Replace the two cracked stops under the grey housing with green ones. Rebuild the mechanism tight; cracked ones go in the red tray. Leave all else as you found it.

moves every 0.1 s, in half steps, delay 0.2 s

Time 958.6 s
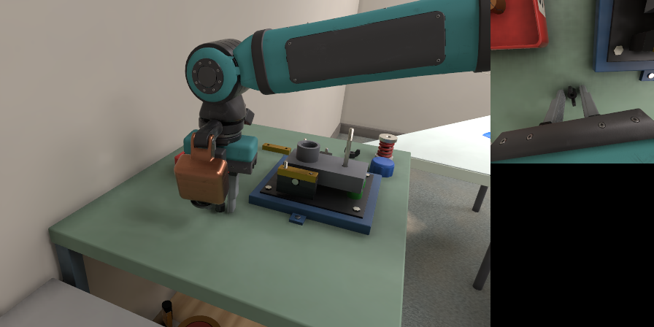C526 R493584380500600500597500477016

hold
hold
hold
hold
R504480501500496500500
R513458505500486500500
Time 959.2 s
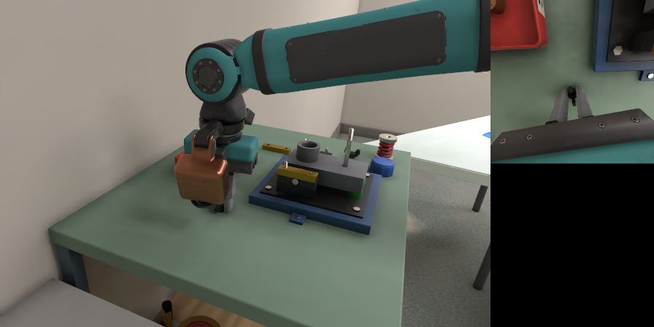C526 R493584380500600500597500477016

R538420512500460500500
R564392522500432500500
R589374529500406500500
R601376534500392500500
R605412535500386500500
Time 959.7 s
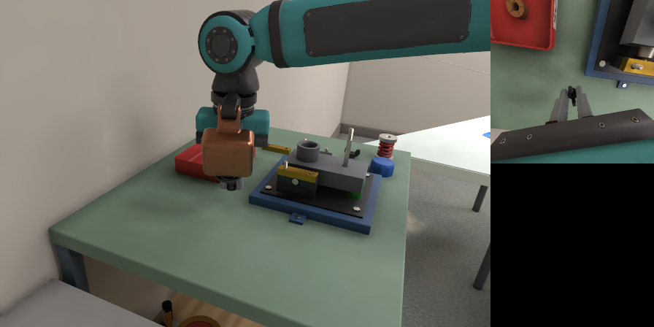C526 R500571382500600500600500503016

R599456533500390500500
R579502525501414498500
R554526517501444498500
R527526508501472499500
hold
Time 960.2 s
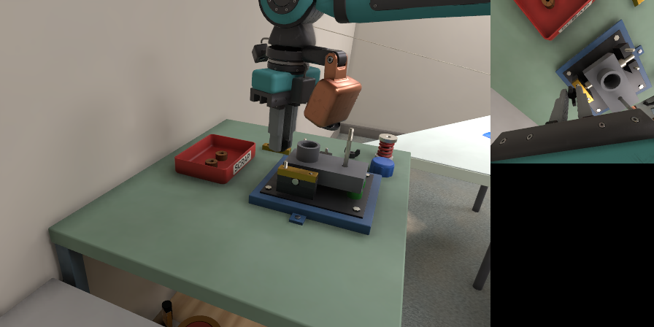C526 R520559389500600500569501572016

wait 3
R502498499
R502500499
R502504499
R502508499
R502510499
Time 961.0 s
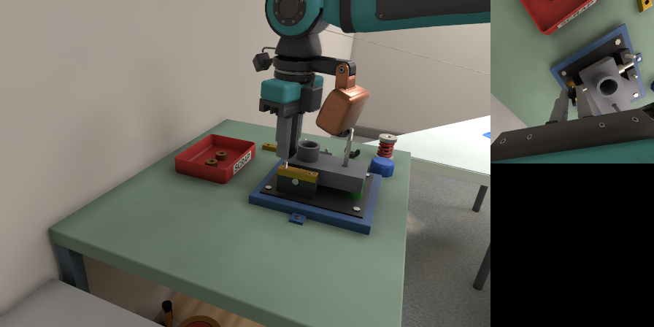C526 R521562389500600500566500575016

R502512499
R502512499
R503512500
R503510500
hold
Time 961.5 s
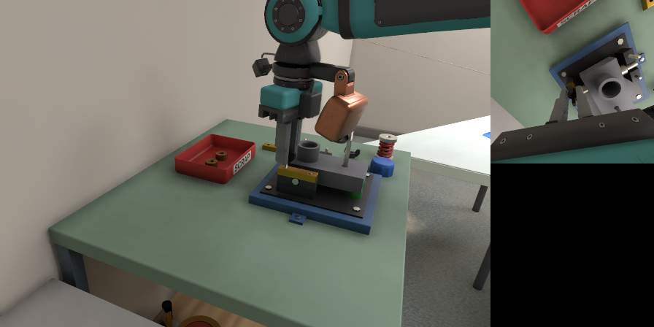C526 R521564389500600500566500575016

hold
hold
R503500500500542500500
R503500500500586500500
R503500500500622500500
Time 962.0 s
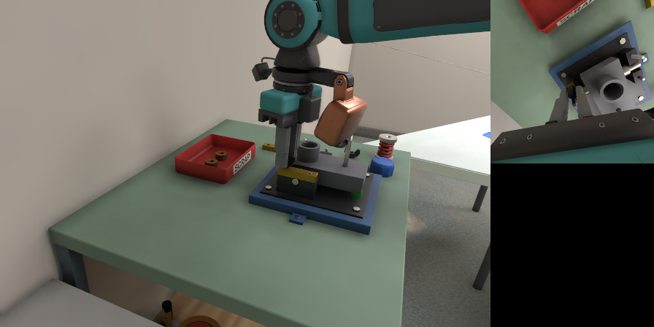C526 R521566389500600500566500575016

R503500500500632500500
R502500501500636500500
R502500501500636500500
R502500500500636500500
R500500500500634500500
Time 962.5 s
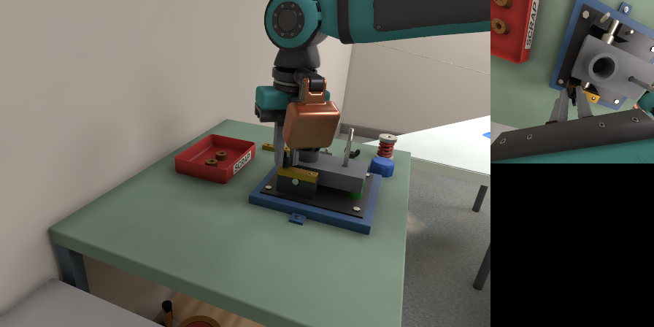C526 R521566389500600500600500499016

R500500500500634500500
R500500500500636500500
R500498500501636502500
R500498500502636501500
R500498500502636501500
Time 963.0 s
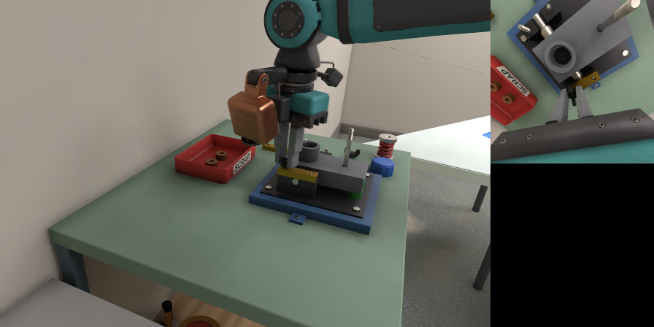C526 R521566389500600500563500423016

R499498502502636501500
R500498502502636500500
R500498502502634500500
R499498502502634501500
R499498503503634501500
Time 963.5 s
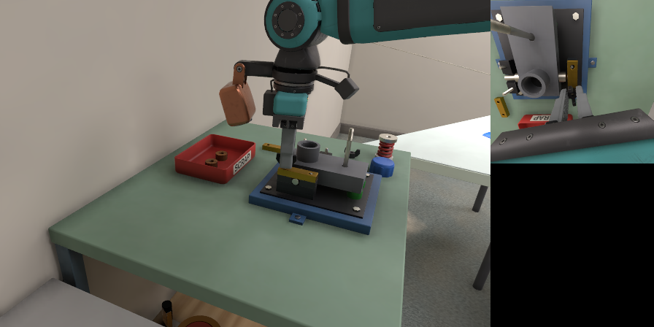C526 R521566389501600500471500404016

R500498503501636502500
R500498503502636501500
R501498503502636501500
R501498502502636499500
R500498502502636500500
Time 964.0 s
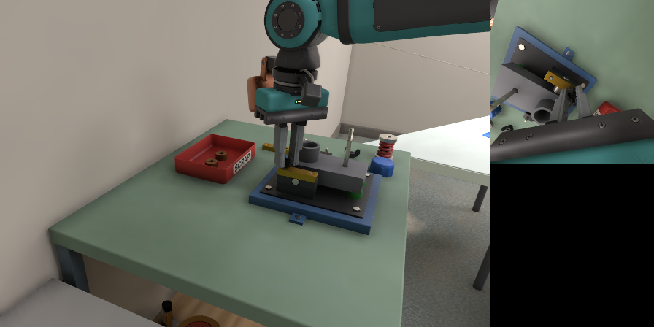C526 R521566389500600499402500480016

R500498502502636500500
R501498502502634499500
R502498504500634500500
R503498503500634500500
R503498503500636500500
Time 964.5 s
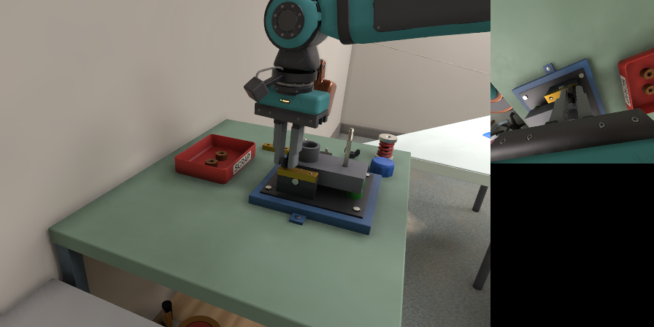C526 R521566389500600500422500563016

R504498502500636500500
R502498501500628500500
R502498502500592500500
R502498502500550500500
hold
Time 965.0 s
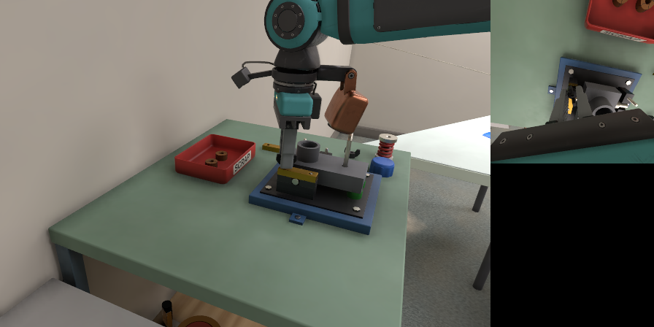C526 R521566389500600500508500600016

hold
hold
R502498499
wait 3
R502498499500500500528
hold
hold
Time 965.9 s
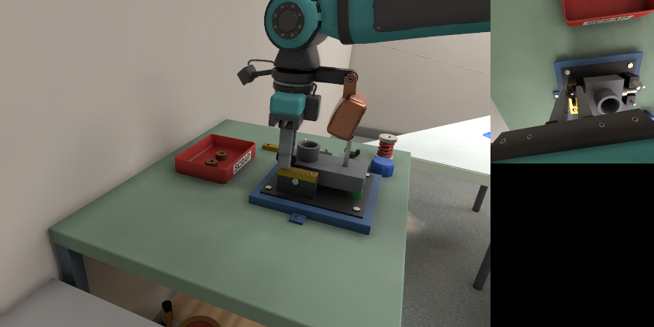C526 R521566389500600500530500596016

hold
R502496499500496500500
R503496501500464500500
R502498501500420500500
R502498501500382500500
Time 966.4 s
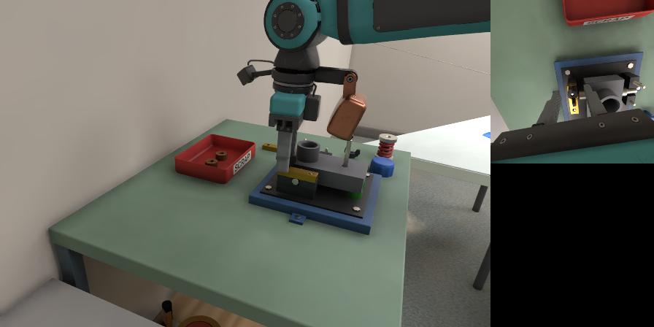C526 R521566389500600500526500597044

R502498500500364500500
R502498500500358500500
R502498499500356500500
R503498499500356500500
R503496500502356501500
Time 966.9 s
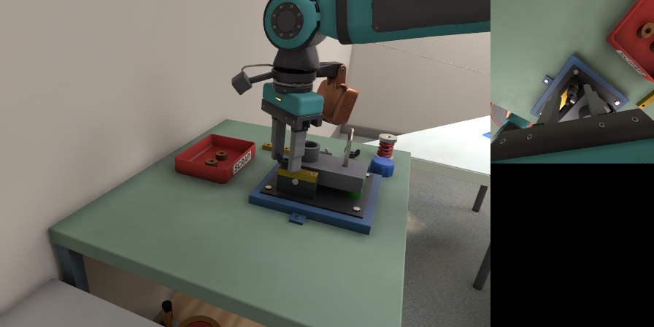C526 R521566389500600500446501584044

R503496500501356502500
R502496499501356502500
R502498499500358500500
R502498500500358500500
R502498500500356500500
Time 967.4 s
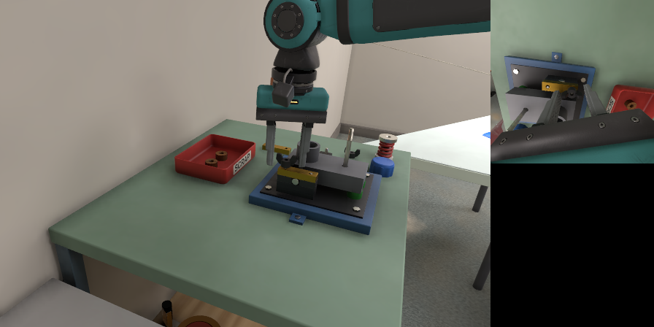C526 R521566389500600500401500485044

R503498499500356500500
R503498499500356500500
R503498500500356500500
R502496499498356501500
R502496499498356501500
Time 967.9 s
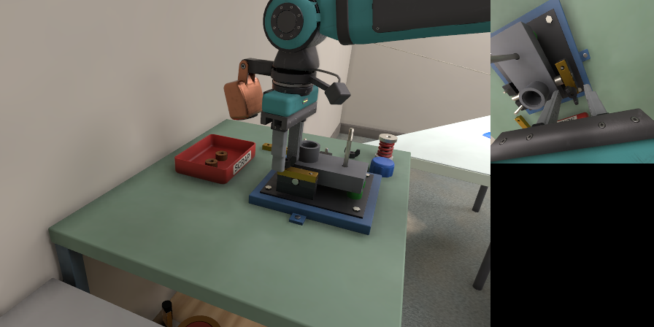C526 R521566389501600501463501407044

R502496500498356500500
R502498500500356500500
R502498501500356500500
R503498499500358500500
R503498500500358500500
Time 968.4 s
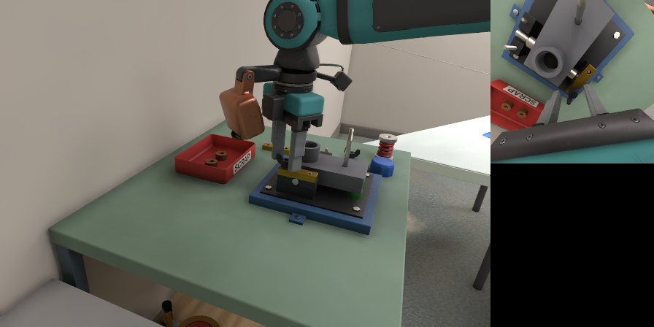C526 R521566389500600500554500416044

R502498499500356500500
R502498499500356500500
R502496499500356500500
R502496500500356500500
R502496500500358500500
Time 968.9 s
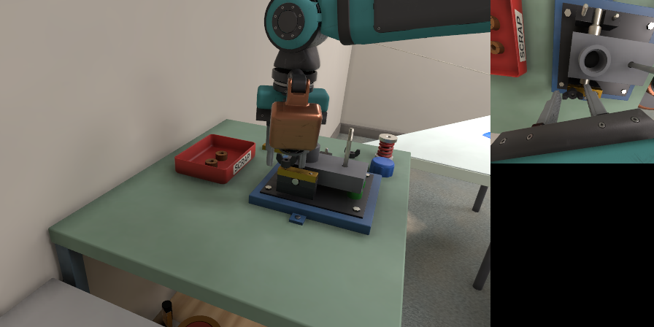C526 R521566389500600500599500515044

R502498501500390500500
R503498499500436500500
hold
R501496499500494500463
hold
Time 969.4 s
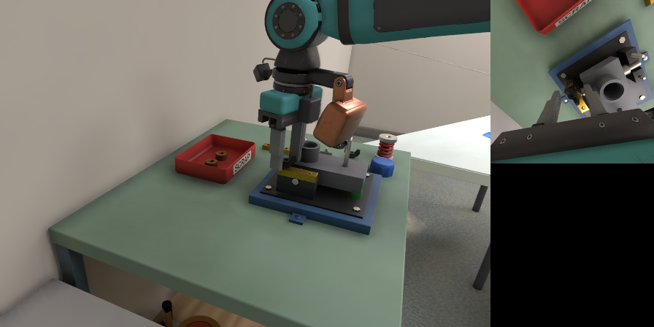C526 R521566389500600500566500575044

hold
R503498500
hold
hold
R503498500500548500493
R503498500500594500500
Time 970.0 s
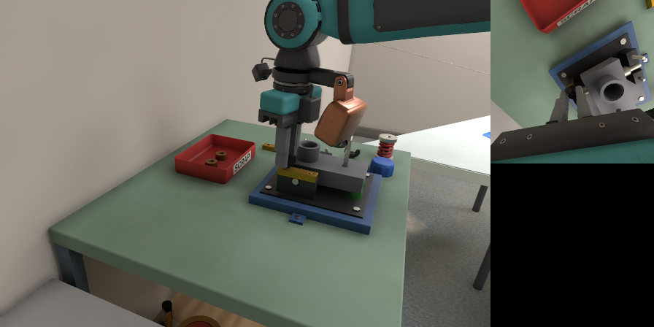C526 R521566389500600500566500576015

R503498500500632500500
R503498500500642500500
R503498499500644500500
R502498499500644500500
R502498500500644500500
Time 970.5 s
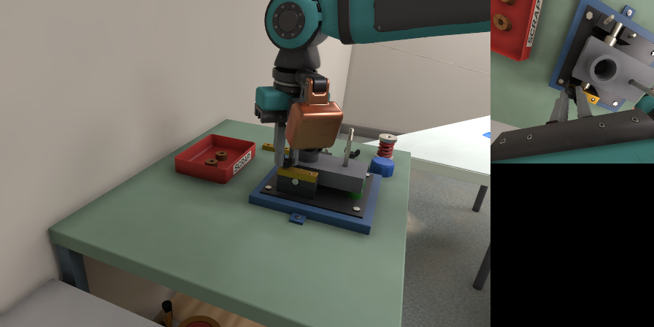C526 R521566389500600500600500502015

R500498500500644500500
R500498500500644500500
R500498500500644500500
R500498500501644501500
R500498500501644503500
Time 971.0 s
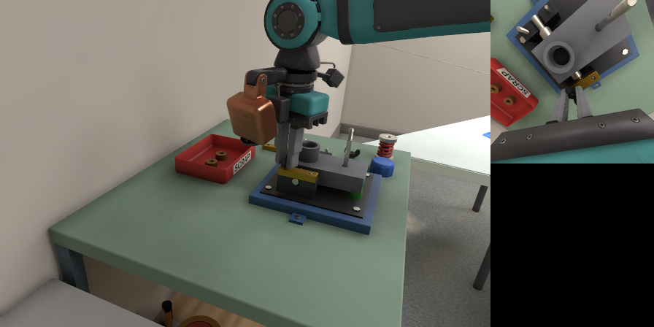C526 R521566389501600500552500415015

R500498500501644503500
R500498502502644502500
R498498502502644500500
R499498502502644501500
R499498503503644501500
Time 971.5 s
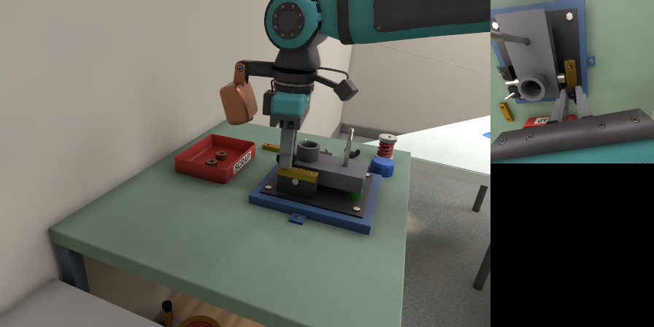C526 R521566389501600500452500412015

R500498503501644502500
R500498503502644501500
R501498503502644501500
R501498502502644499500
R500498504502644500500
